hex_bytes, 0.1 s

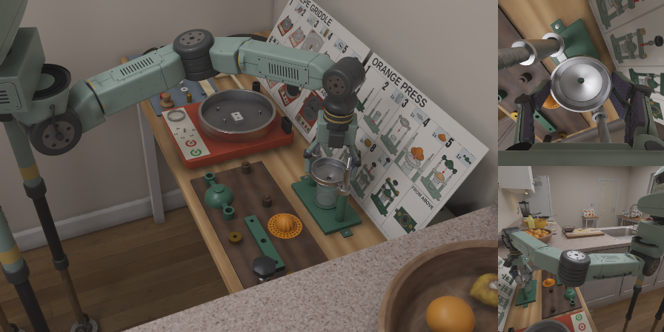R 197 832 953, -1 100 0, 99 1 -12, 89. Base. Camera 947, 1 65 76, 100 -1 0

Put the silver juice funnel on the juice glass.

800800800800800800286800800800
